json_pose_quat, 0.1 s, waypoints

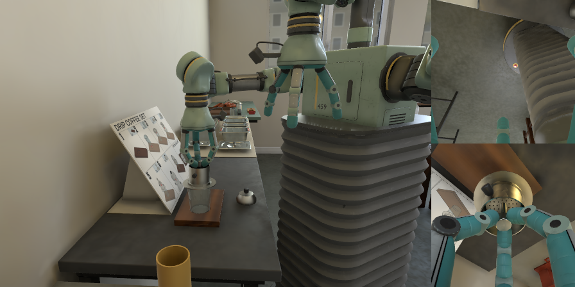R 516 -70 160, 0 1 -100, 24 97 1, 12, tips 0 -14 145, 14 6 146, -11 8 145. L 385 158 306, 0 0 -100, 18 -98 0, 142, tips 0 82 147, 71 -41 147, -71 -41 147. Base. Camera 765 571 386, -41 -88 -25, -90 43 -2
{"right": {"position": [0.516, -0.070, 0.160], "rotation": [0.001, 0.123, 0.992, 0.003], "gripper": 0.012, "thumb": [0.000, -0.014, 0.145], "index": [0.014, 0.006, 0.146], "middle": [-0.011, 0.008, 0.145]}, "left": {"position": [0.385, 0.158, 0.306], "rotation": [0.000, 0.996, 0.091, 0.000], "gripper": 0.142, "thumb": [0.000, 0.082, 0.147], "index": [0.071, -0.041, 0.147], "middle": [-0.071, -0.041, 0.147]}, "base": [0.000, 0.000, 0.000]}

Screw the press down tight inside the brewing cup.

{"right": {"position": [0.514, -0.070, 0.160], "rotation": [-0.003, 0.121, 0.993, 0.001], "gripper": 0.017, "thumb": [0.000, -0.016, 0.145], "index": [0.015, 0.006, 0.146], "middle": [-0.012, 0.009, 0.145]}, "left": {"position": [0.385, 0.158, 0.305], "rotation": [-0.001, 0.996, 0.087, -0.001]}}
